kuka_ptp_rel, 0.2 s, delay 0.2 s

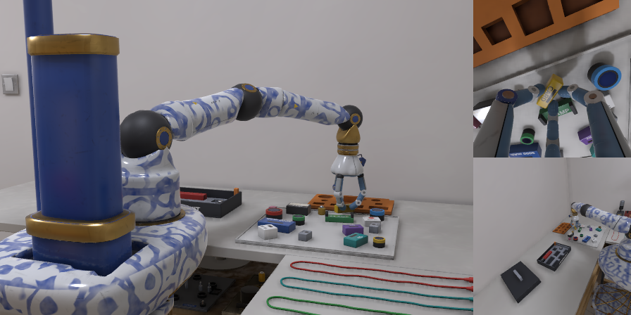R joints 14 77 -59 48 59 78 86, 581 -354 44, 0 1 -100, -78 -63 -1, 23, tips 0 -22 146, 15 11 145, -15 11 145. Torso joints 527. Base. Camera -862 -522 401, 93 32 -15, 33 -94 -1

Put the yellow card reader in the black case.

PTP_REL {A1 -7.57, A2 -4.52, A3 -0.09, A4 9.55, A5 -2.37, A6 -1.97, A7 -14.73}
GRIP(7.6)
SET_torso({t1 -1.4})
